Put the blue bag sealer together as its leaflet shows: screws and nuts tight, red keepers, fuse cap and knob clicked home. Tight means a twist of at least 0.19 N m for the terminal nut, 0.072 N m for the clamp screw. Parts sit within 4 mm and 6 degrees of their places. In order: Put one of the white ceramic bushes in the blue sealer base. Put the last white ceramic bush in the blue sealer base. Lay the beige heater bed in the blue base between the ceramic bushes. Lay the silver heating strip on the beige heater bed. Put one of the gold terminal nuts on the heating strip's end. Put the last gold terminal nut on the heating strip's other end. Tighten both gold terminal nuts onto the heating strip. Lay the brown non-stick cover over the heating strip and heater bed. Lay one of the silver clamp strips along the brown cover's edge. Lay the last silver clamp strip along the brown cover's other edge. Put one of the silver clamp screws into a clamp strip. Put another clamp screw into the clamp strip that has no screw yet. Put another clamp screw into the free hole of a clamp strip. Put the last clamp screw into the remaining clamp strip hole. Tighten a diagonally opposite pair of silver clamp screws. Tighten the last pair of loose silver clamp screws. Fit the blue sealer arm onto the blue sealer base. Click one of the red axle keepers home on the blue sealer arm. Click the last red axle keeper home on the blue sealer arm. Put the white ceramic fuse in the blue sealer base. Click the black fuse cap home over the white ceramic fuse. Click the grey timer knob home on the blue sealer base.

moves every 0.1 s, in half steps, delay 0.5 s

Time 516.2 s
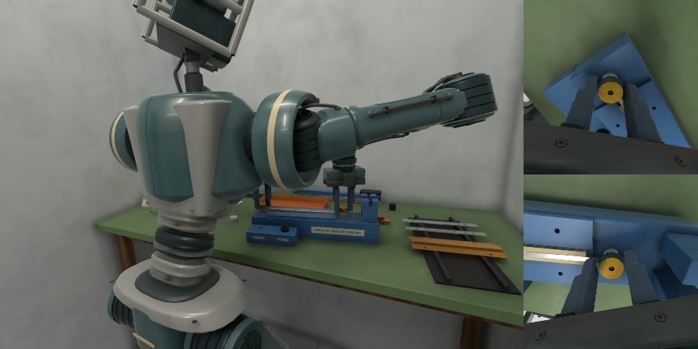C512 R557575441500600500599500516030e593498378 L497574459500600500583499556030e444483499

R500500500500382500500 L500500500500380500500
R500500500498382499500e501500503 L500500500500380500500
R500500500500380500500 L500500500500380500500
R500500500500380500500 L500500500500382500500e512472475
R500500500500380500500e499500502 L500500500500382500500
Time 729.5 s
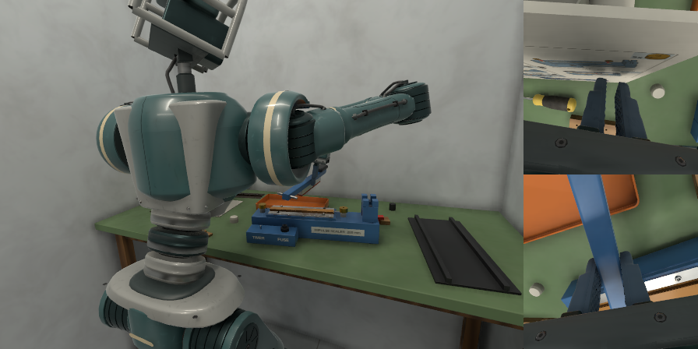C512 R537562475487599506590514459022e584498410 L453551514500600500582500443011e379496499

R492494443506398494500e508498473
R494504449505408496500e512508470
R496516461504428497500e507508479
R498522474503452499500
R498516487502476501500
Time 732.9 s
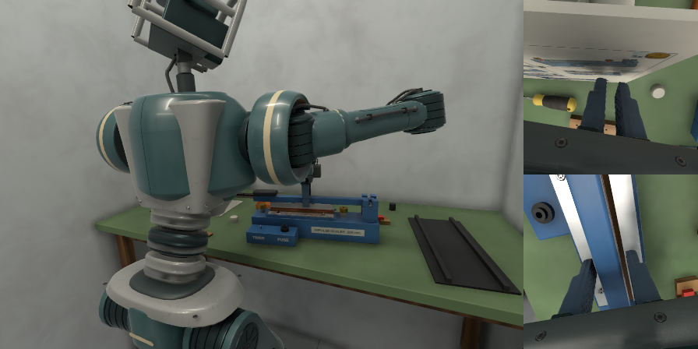C512 R531571449501600499528501596034e588503402 L453551514500600500582500443011e379496499

R500470500
R513470505
R538468514
R566476525500498500500
R590490536502498501500e510504462
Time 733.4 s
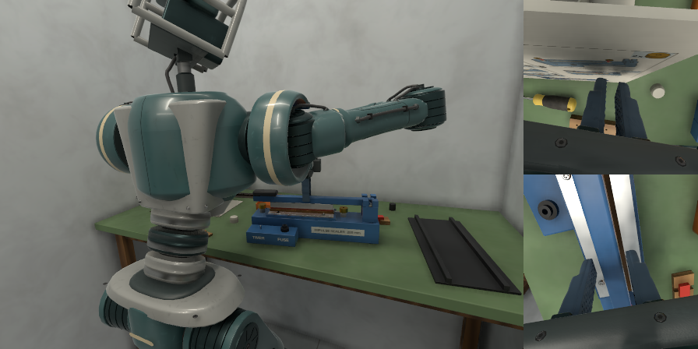C512 R531565449501600499528501596034e587501401 L453551514500600500582500443011e379496499

R600516539e507512470
R598546538500498500500e506520481
R590570536
R586580534
R578582532
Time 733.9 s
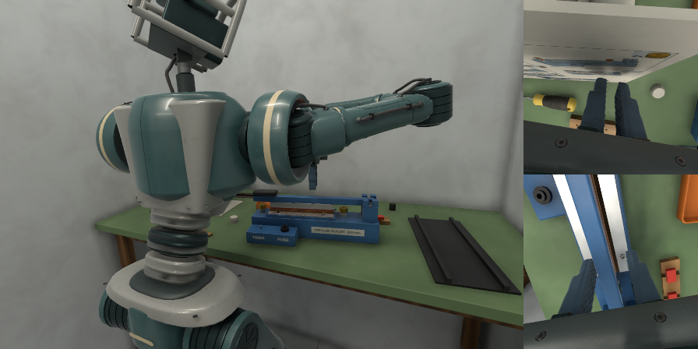C512 R539557452501600499527500596034e588499396 L453551514500600500582500443011e379496499

R571578528502498501500
R554568523
R533556514
R514538508
R505518503
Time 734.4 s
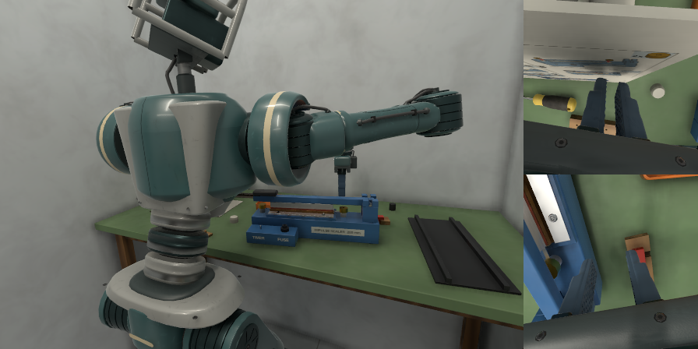C512 R564570462500600499526501597034e590505392 L453551514500600500582500443011e379496499

hold
hold
hold
R497506501
R497512501
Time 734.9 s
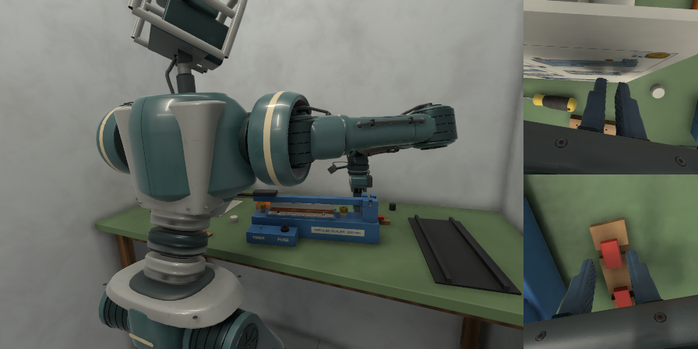C512 R577587466500600500525501597034e590511395 L453551514500600500582500443011e379496499

R497518501
R499520502
R500516500
R500510500
hold
hold
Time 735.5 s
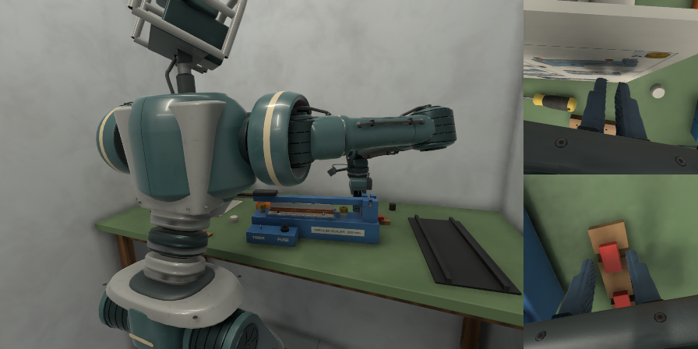C512 R576588466500600500525500597034e590512396 L453551514500600500582500443011e379496499

hold
R500500500500500500466
hold
hold
hold
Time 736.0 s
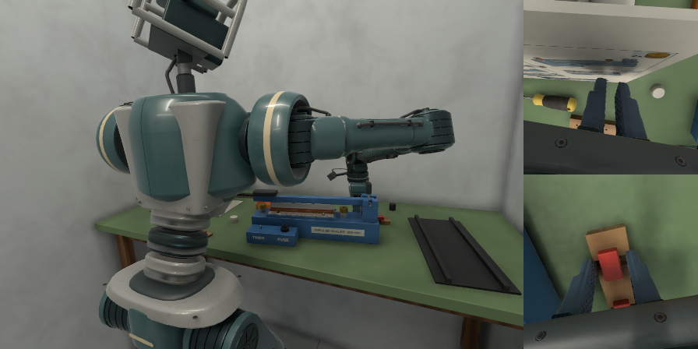C512 R576592467500600500525500597034e589513396 L453551514500600500582500443011e379496499

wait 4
R500486500
R501470498
R500454491e504478484
R500444479e505472475 Le500496500
R500428468500502500500
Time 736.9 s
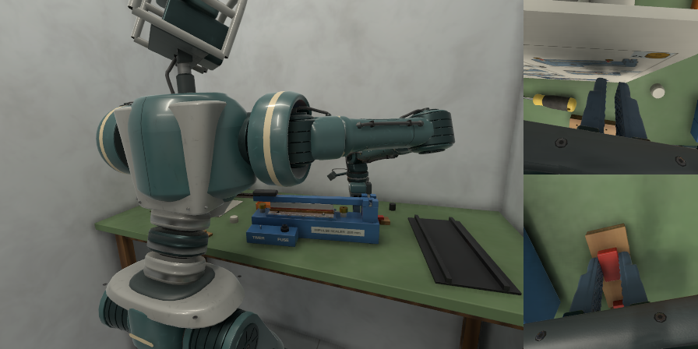C512 R576592467500600500525500597019e589513396 L453551514500600500582500443011e379496499

R499416456
R500408450500502500500
R500412443
R500432438497502501500
R499456436497502501500
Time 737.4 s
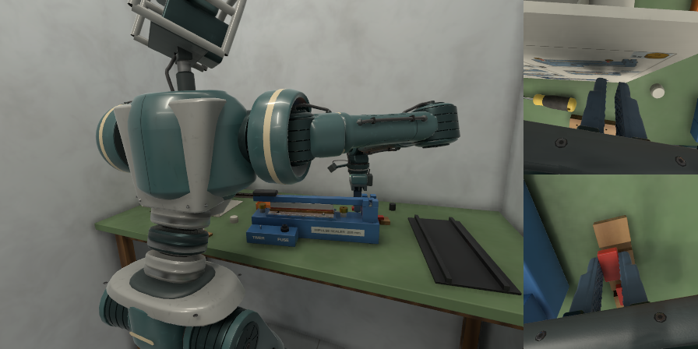C512 R577583465500600500525500597019e590509393 L453551514500600500582500443011e379495499

R500484445
R500504459500502500500
R499510477
hold
hold
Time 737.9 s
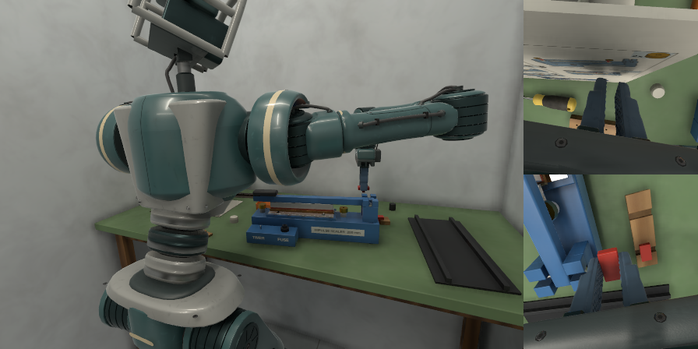C512 R576561451500600500527500596019e591504377 L453551514500600500582500443011e379496499

hold
R499504502498500499500
R497506501
R497508501
R500506500
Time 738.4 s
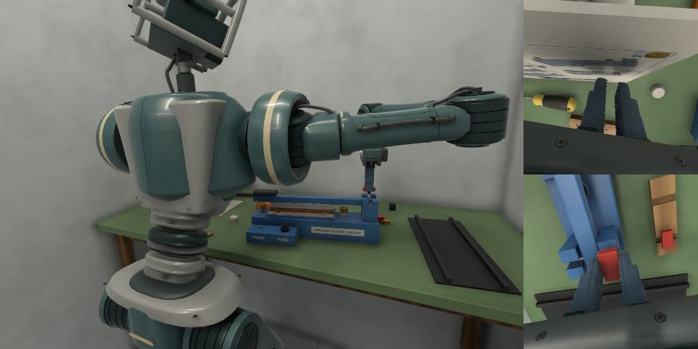C512 R576559442500600500528500596019e590506368 L453551514500600500582500443011e379496499

R502504501
R503502499
R504504500
R505504498
R505504498
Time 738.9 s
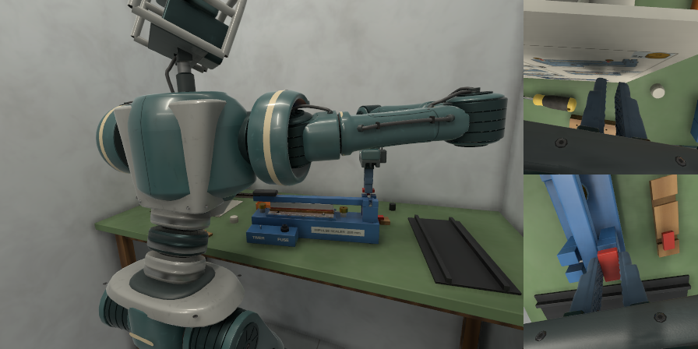C512 R576561442501600499528500596019e591506368 L453551514500600500582500443011e379496499

R505504498
R503504499
R500508500
R500514500
R499516502
R500520500
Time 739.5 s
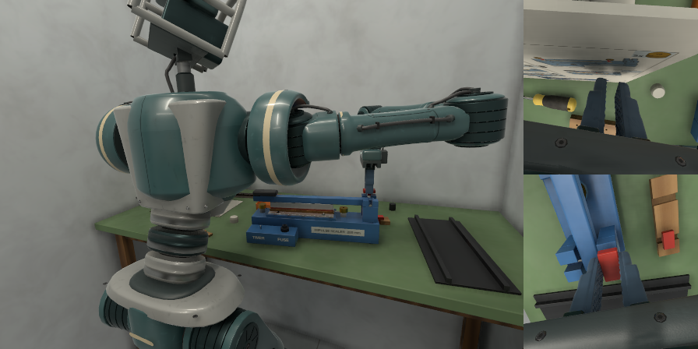C512 R577561442500600500528500596019e591506368 L453551514500600500582500443011e379496499

R500526500
R502528501
R502526501
R502518501
R500510500
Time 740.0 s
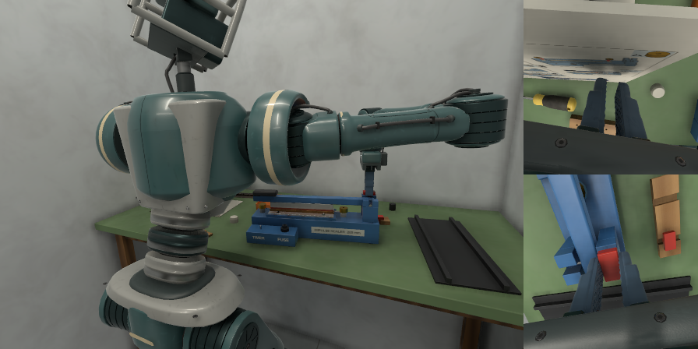C512 R576563442501600500528500596019e591506368 L453551514500600500582500443011e379495499

R500500500
R500494500
R501492503
hold
hold
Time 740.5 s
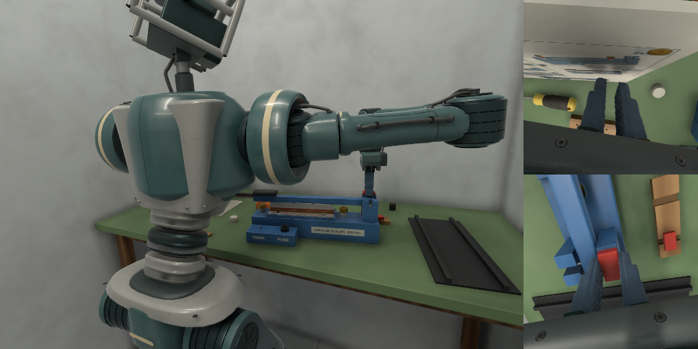C512 R576563442501600500528500596019e591506368 L452551514500600500582500443011e379496499

hold
R500492500498500499515
R500490500
R500484500
R503478504
R516474520500498500500e501484514
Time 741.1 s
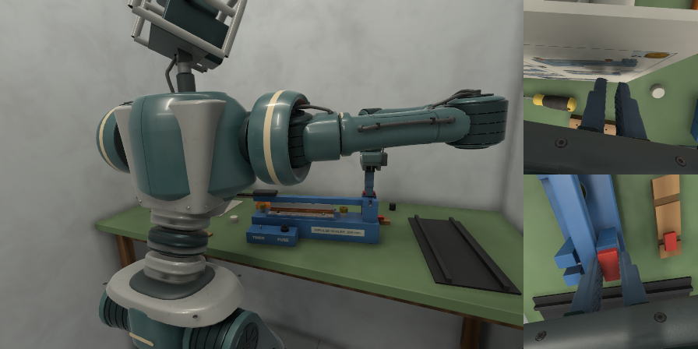C512 R576563442500600500529500596019e591507368 L453551514500600500582500443011e379496499

R532478538
R545508555500498500500
R550544562500496500500
R547576556
R538596544502498501500
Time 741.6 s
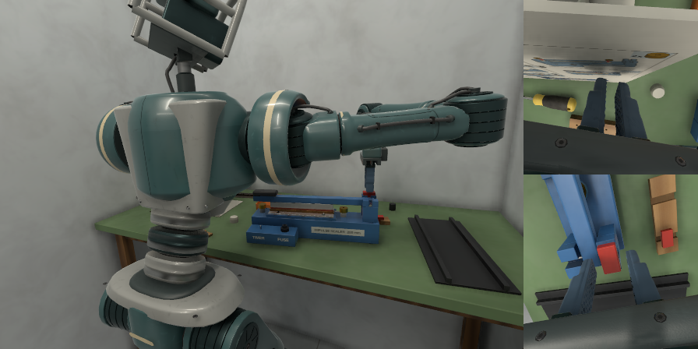C512 R577559442500600499528501596034e591506369 L453551514500600500582500443011e379496499

R531598535
R525588530e498522537
R518570521e497516530 L500500500
R509550512
R504526505
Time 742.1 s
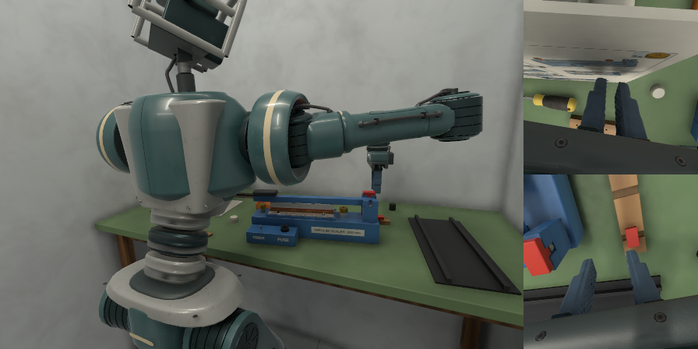C512 R589568456500600499526501597034e591505381 L453551514500600500582500443011e379496499

R502508501
hold
hold
hold
R500506500
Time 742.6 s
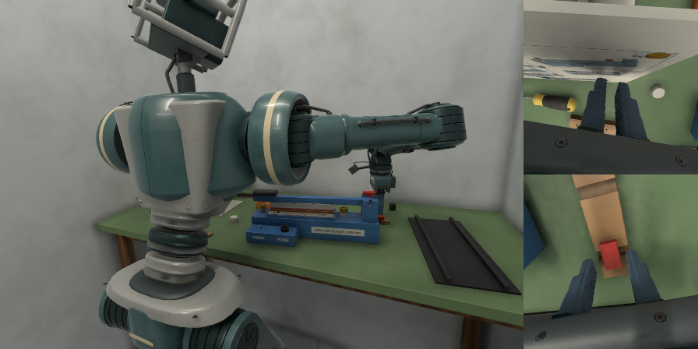C512 R594587462500600499525501597034e591511390 L453551514500600500582500443011e379496499

R500514500
R500520500
R500520500
R500516500
R500510500
hold
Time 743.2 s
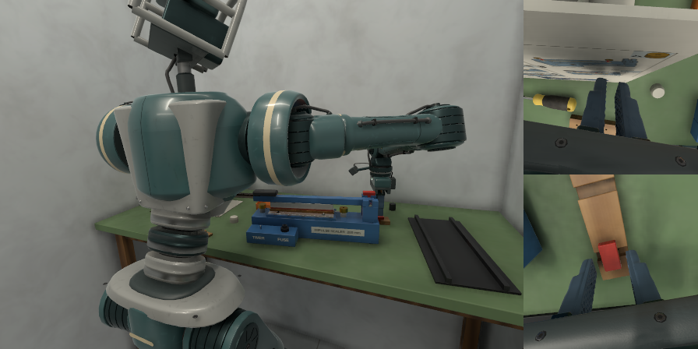C512 R594588462500600500526500597034e591511390 L453551514500600500582500443011e379496499

hold
hold
R500500500500500500466
hold
hold
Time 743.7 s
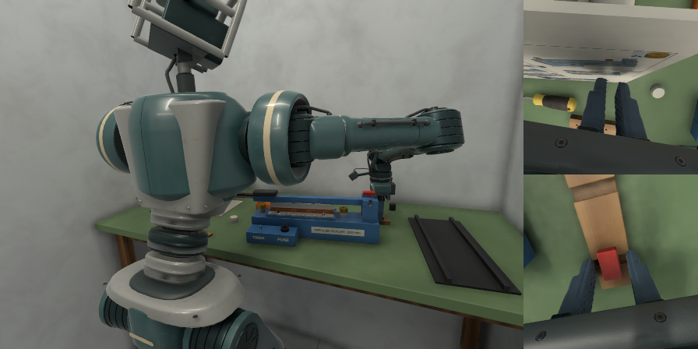C512 R594592462500600500525500597034e590513391 L453551514500600500582500443011e379496499

hold
hold
hold
hold
hold
R500486500
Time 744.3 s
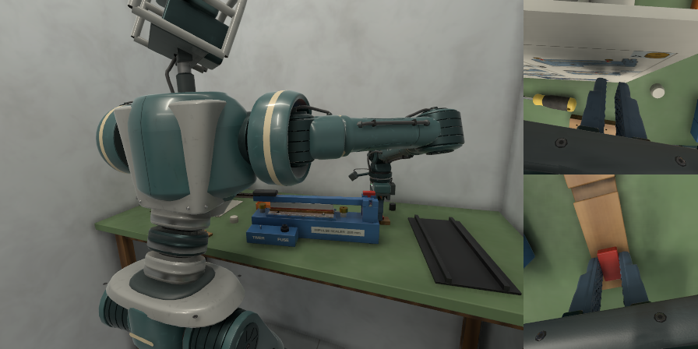C512 R594592462500600500525500597020e590513391 L453551514500600500582500443011e379496499

R500470500
R500452500
R500434500
R500412500
R500396500
R500396500e498462495
R501406503
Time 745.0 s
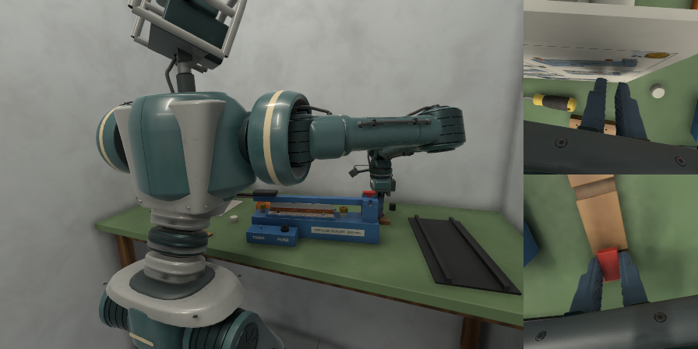C512 R594589462500600500526500597019e591512391 L453551514500600500582500443011e379496499

R501426503
R500448500
R500474500
R500492500
hold
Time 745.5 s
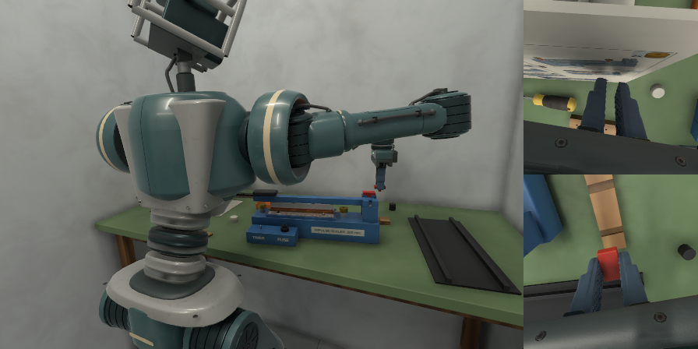C512 R594565462500600500526500597019e591504387 L453551514500600500582500443011e379495499

hold
B497502500
B488507500
B476515500
B465522501
B457528502
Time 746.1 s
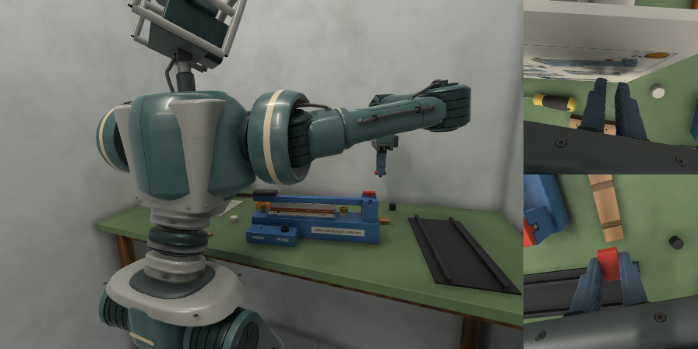C512 R594553463500600500526500597019e590501388 L453551514500600500582500443011e379495499

B452531502
B450532501
B452530501
B457527501
B465522501
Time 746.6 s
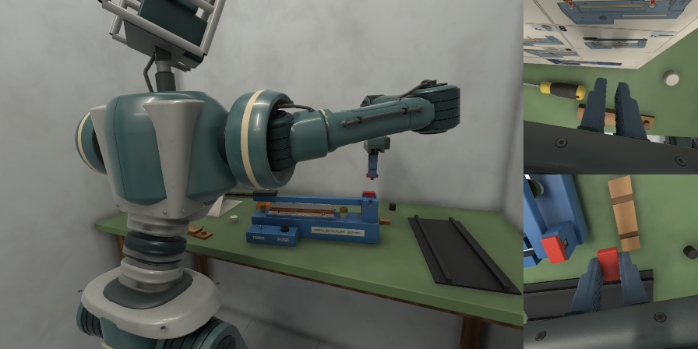C512 R585554457500600499526501597019e581501382 L444551509500600500582500443011e370495493

B476515501
B489507500
hold
hold
hold
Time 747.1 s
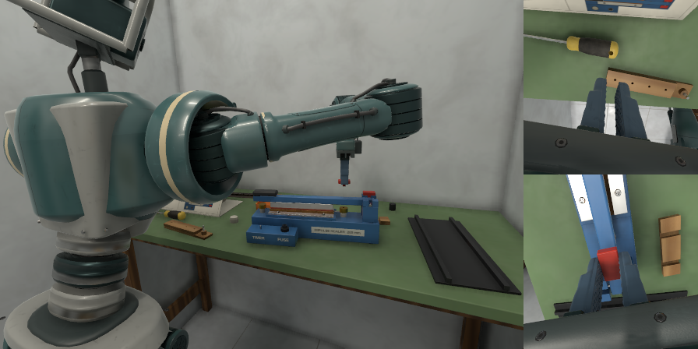C512 R556553441500600500525500597019e555501367 L415551491500600500582500443011e343495477

hold
hold
hold
R529502489500502500500
R558504477
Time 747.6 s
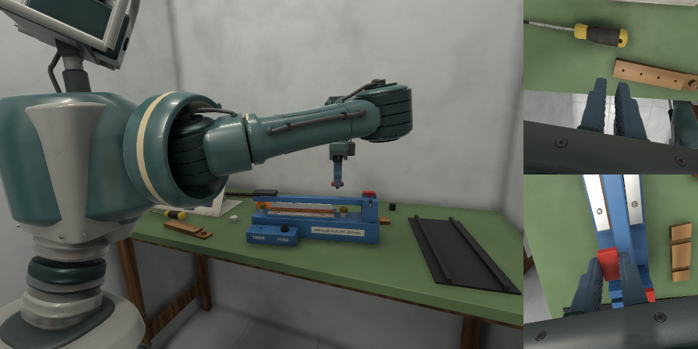C512 R552554438500600499525501597019e549501363 L411551489500600500582500443011e337495473

R579514468500504500500
R582524467500504500500
R567528473
R545524481501502498500
R523514492
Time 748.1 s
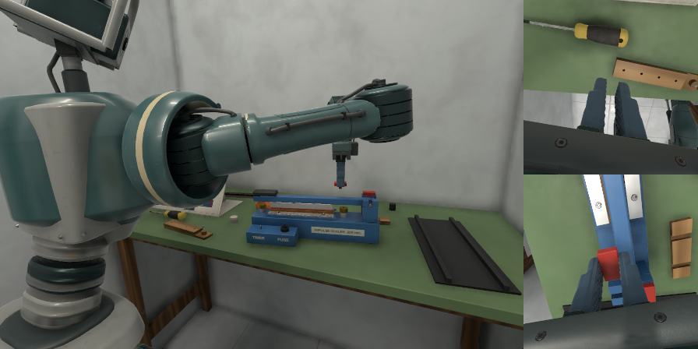C512 R556554437500600499526501597019e549501363 L410551489500600500582500443011e337495473

R508506498
hold
R498500499
hold
hold
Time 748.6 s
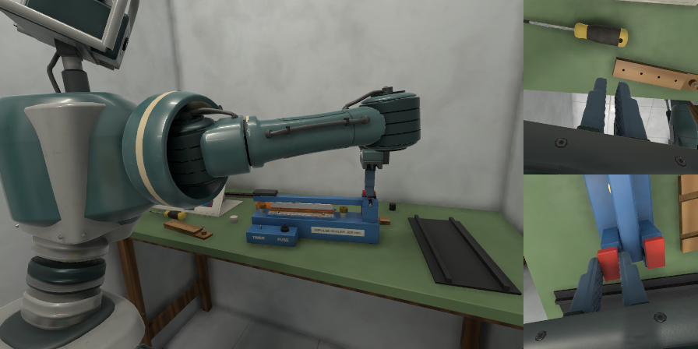C512 R572559430500600500528500596019e550504358 L410551489500600500582500443011e337495473

hold
hold
R501500503
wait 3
R499504502
R499506502
R499508502497500501500
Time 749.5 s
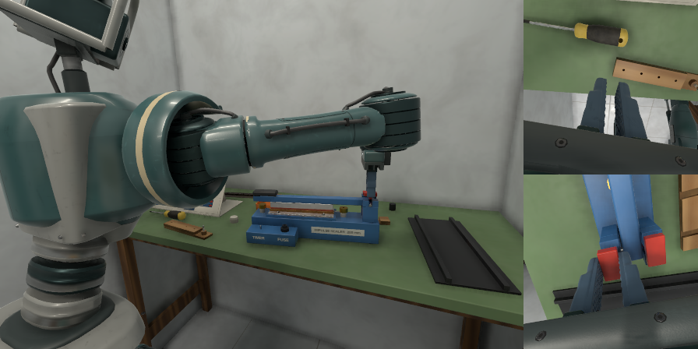C512 R573560430500600500528500596019e550504358 L410551489500600500582500443011e337495473

R500506500
R500504500500500500500
R503502499
R505504498
hold
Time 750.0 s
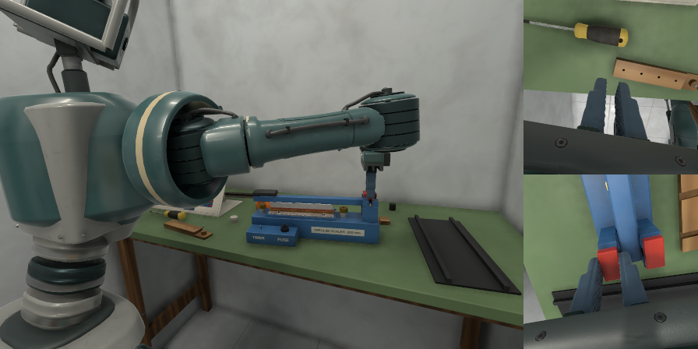C512 R573561430500600500528500596019e550504359 L410551489500600500582500443011e337495473

R505504498
hold
R503506499
R500508500
R500514500
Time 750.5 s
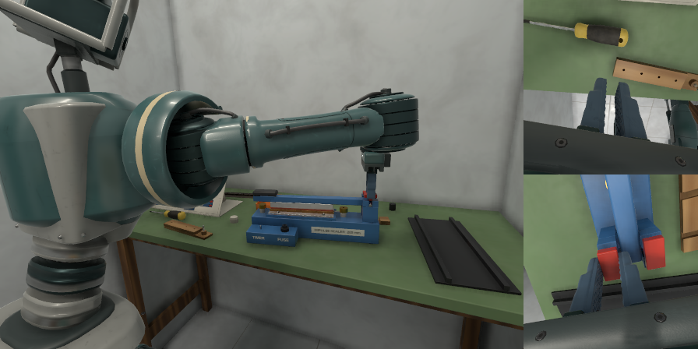C512 R573561430500600499528501596019e550505359 L410551489500600500582500443011e337495473

R499516502
R500520500
R500526500
R500528500
hold
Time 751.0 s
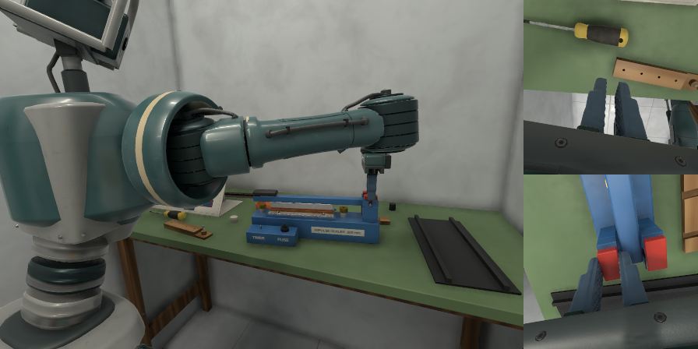C512 R574563430500600499528501596019e550505359 L410551489500600500582500443011e337495473

R500518500
R500508500
R500500500
R500492500
hold
hold
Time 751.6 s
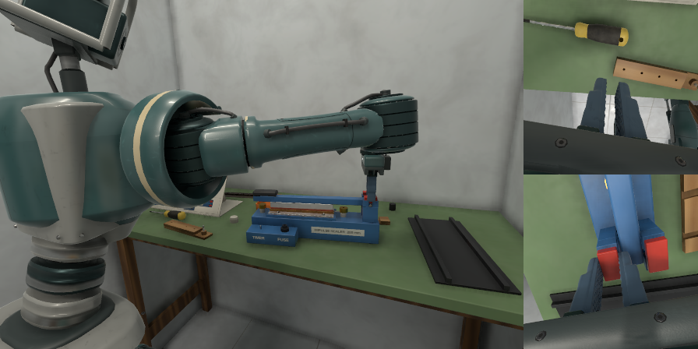C512 R574563430501600500529500596019e550505359 L410551489501600500582500443011e337495473

hold
hold
R499490502500500500511
hold
hold
